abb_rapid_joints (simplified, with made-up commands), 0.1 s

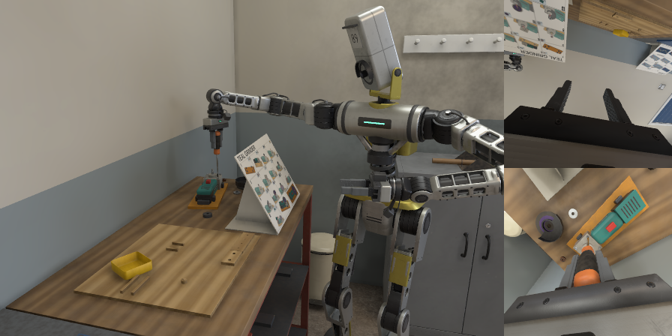R joints 86 108 -75 83 -90 101 -117, 224 -650 215, 0 0 -100, 100 3 0, 29. L joints 61 63 -90 128 -84 -15 149, 409 46 215, 50 -87 0, 87 50 0, 60. Torso joints 465. Base. Camera 1433 539 584, -74 -61 -27, -63 77 -1
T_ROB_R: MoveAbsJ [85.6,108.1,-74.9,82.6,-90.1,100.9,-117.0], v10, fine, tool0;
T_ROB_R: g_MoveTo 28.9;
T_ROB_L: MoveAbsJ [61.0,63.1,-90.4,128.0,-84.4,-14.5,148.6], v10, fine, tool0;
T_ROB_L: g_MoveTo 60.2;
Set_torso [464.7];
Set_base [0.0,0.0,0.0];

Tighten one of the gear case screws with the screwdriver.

T_ROB_R: MoveAbsJ [84.3,108.3,-75.0,82.7,-89.4,99.7,-134.0], v60, fine, tool0;
T_ROB_R: g_MoveTo 18.9;
